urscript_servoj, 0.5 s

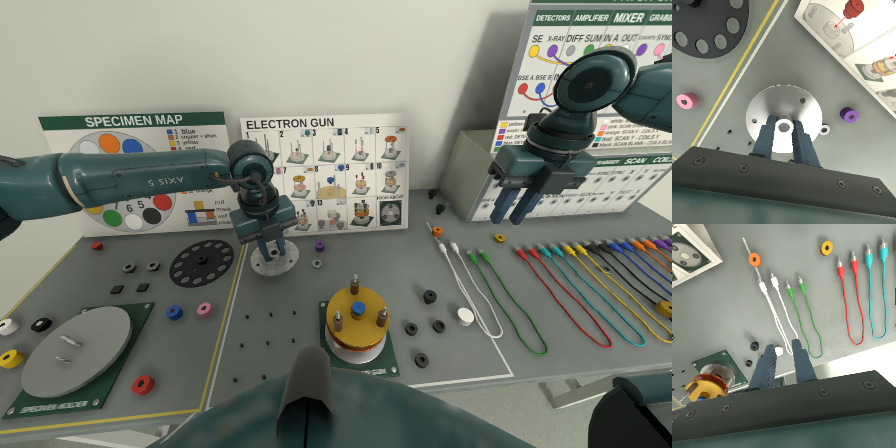R joints 122 69 -110 111 104 -96 49, 401 -334 192, 0 0 -100, -14 -99 0, 23. L joints 94 30 -99 98 -88 82 -87, 458 97 73, 0 0 -100, 43 -90 0, 23. Torso joints 379. Base. Camera 112 -7 463, 73 -6 -68, -9 -100 0
servoj([2.1258, 1.2087, -1.9163, 1.9361, 1.8100, -1.6725, 0.8496]) # right
rq_move(201) # right
servoj([1.6378, 0.5212, -1.7294, 1.7162, -1.5295, 1.4361, -1.5109]) # left
rq_move(202) # left
set_torso([0.379])
set_base([0.000, 0.000, 0.0000])

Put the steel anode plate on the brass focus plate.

servoj([2.1270, 1.2087, -1.9156, 1.9363, 1.8108, -1.6737, 0.8499]) # right
servoj([1.7805, 0.3773, -1.6341, 1.8673, -1.3807, 1.5267, -1.2360]) # left
rq_move(255) # left
